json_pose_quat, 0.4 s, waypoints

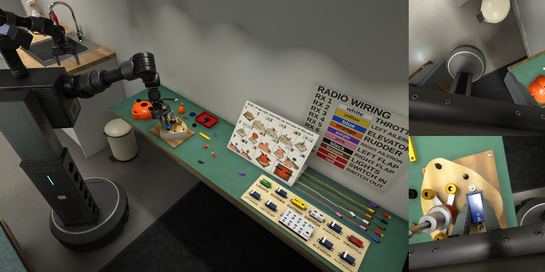R 60 -656 77, -28 -26 -93, -68 73 0, 23. L 484 -41 289, 0 0 -100, 0 -100 0, 110. Base. Camera -1130 -772 1113, 72 -7 -69, -9 -100 0
{"right": {"position": [0.060, -0.656, 0.077], "rotation": [0.179, 0.358, -0.914, 0.070], "gripper": 0.023}, "left": {"position": [0.484, -0.041, 0.289], "rotation": [0.000, -1.000, 0.000, 0.000], "gripper": 0.110}, "base": [0.000, 0.000, 0.000]}

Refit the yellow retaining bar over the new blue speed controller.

{"right": {"position": [0.060, -0.657, 0.082], "rotation": [0.180, 0.355, -0.915, 0.067], "gripper": 0.038}, "base": [0.000, 0.000, -0.001]}
